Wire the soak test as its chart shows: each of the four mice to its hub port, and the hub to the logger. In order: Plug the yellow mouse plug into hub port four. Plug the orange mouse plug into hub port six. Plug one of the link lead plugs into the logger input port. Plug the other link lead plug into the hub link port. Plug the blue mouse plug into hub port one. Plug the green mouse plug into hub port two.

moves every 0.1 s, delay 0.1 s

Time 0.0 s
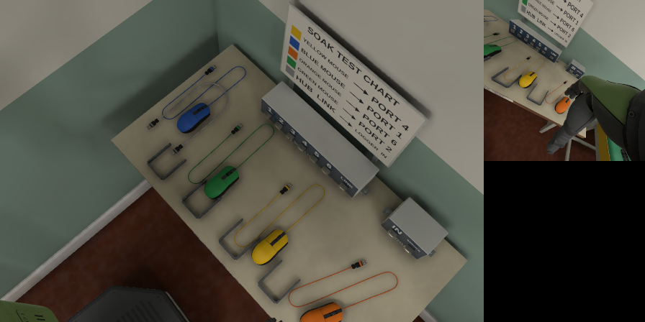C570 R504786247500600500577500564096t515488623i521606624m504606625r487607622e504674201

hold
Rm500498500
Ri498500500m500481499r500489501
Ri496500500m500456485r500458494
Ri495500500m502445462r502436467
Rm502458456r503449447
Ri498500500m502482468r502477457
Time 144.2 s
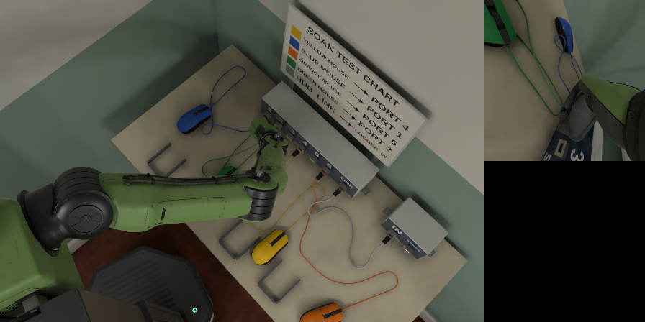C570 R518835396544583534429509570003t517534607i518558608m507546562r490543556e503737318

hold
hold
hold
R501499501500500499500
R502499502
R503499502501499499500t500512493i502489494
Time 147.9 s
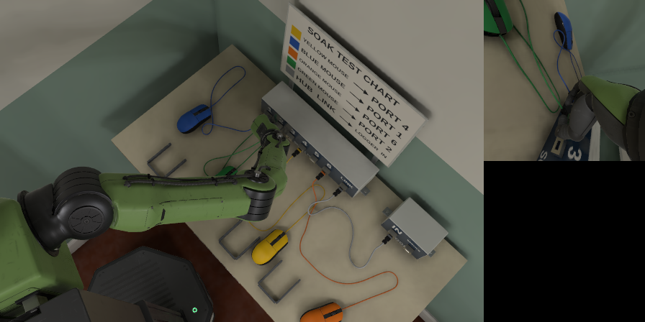C570 R520835398545581536429508570013t517527606i517567607m506543573r490540565e502738319

Rr500500501
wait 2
R500497499499500500500
R499495499498500501500
R499493499498500501500
R499493498498499501500
R498493498497499502500
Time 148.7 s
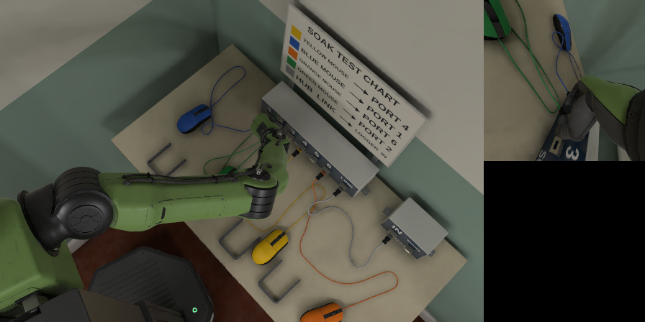C570 R519833397545583535429509570013t517527606i517567608m506543574r490541566e503736319

R498493498497500502500t500496500i500504500
R497492497496500502500t498490501i499511500
R496491496495500503500t498490501
R493490494493500504500t499493500
R491489493492499504500
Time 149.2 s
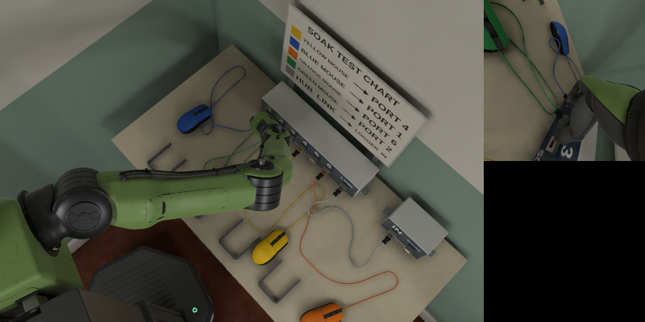C570 R518829396541586530428511569026t516519607i517576608m506543574r490541566e506729322

R489490491490498504500
R488491490489498503500
R490493491490499502500
R493496493493499501500
R496498496496499501500
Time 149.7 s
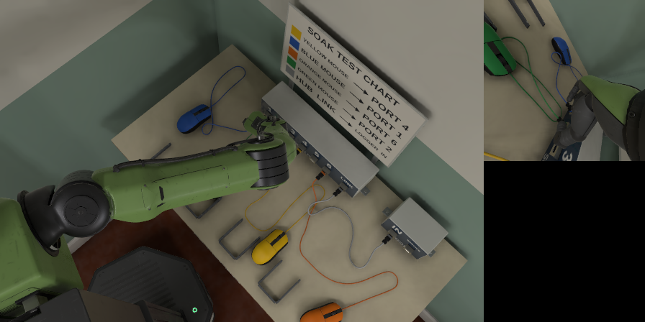C570 R513825391536592516426518565030t516516607i516578608m506543574r490541566e508716330

hold
hold
hold
R500498500
R500492500e500492500
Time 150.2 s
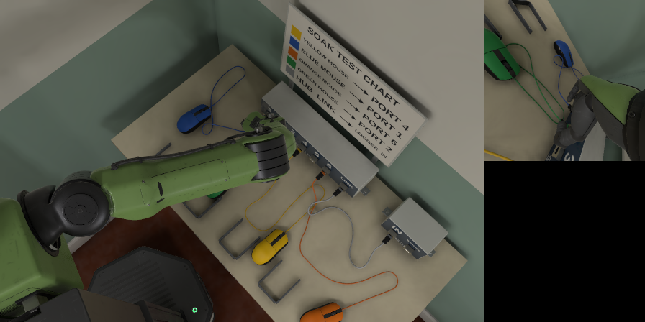C570 R512824390535593513425519564030t516516607i516578608m506543574r490541566e507714331

R500484500e500484500
R499476499e500477502
R499471499e499472505
R499471499e499473505
R500472499e500475502
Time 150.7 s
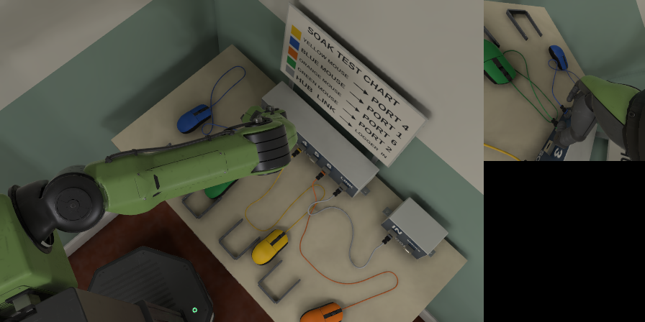C570 R512814390535593512425520563030t516516607i516578608m506543574r490541566e507705332

R500473498e500476501
R500475498e500477500
R499480497e501481495
R499488498e501490495
R499496499
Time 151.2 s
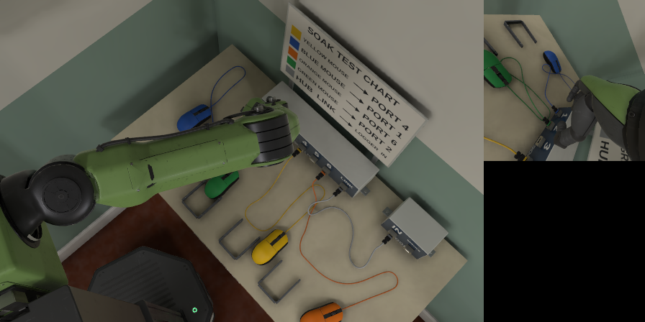C570 R512803390535593513425519563030t516516607i516578608m506543574r490541566e507693332

hold
hold
hold
hold
hold
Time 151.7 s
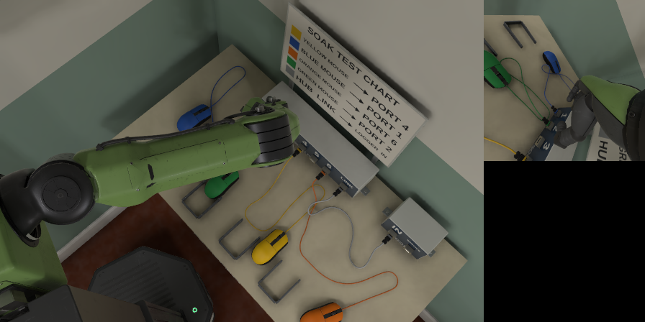C570 R512803390535593513425519564030t516516607i516578608m506543574r490541566e507692331

hold
hold
hold
hold
hold
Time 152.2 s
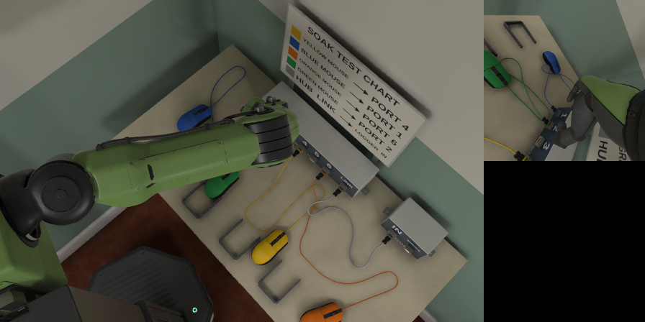C570 R512803390535593513425519564030t516516607i516578608m506543574r490541566e507692332

hold
hold
hold
hold
hold
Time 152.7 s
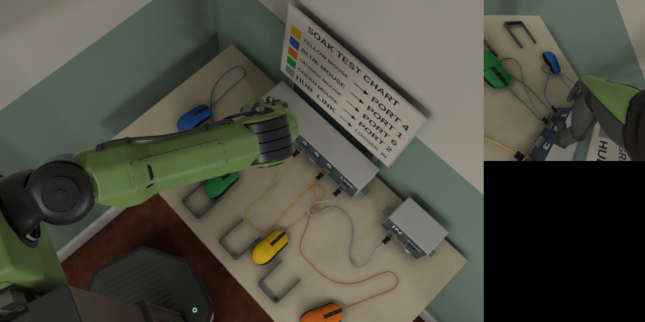C570 R512803390535593513425519564030t516516607i516578608m506543574r490541566e507692332

done
